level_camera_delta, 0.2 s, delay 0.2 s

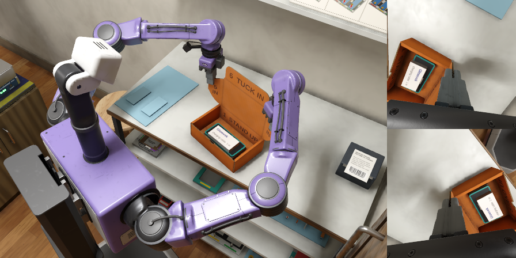R 267 949 791, -2 100 4, -93 0 -36, 2. L 66 948 1021, 4 100 -3, 48 1 88, 2. Base. Camera 1131, 0 77 64, 100 0 0

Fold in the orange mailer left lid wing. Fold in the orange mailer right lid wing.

R482500496500540500501 L494501482500461500501 B500500500
